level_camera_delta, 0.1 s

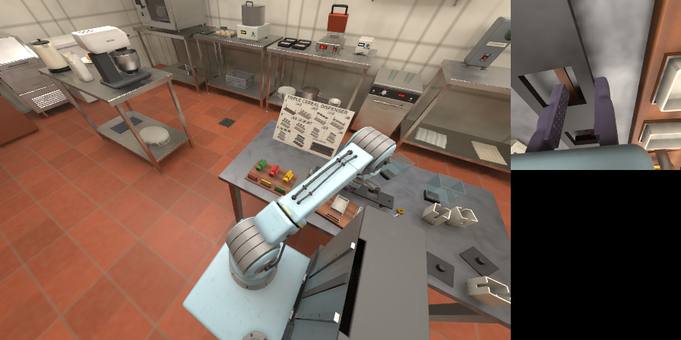R 492 740 497, 0 100 0, -52 0 -85, 29. Base. Camera 778, 0 76 65, 100 0 0

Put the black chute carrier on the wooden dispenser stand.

R501511502500500500500 B500500500
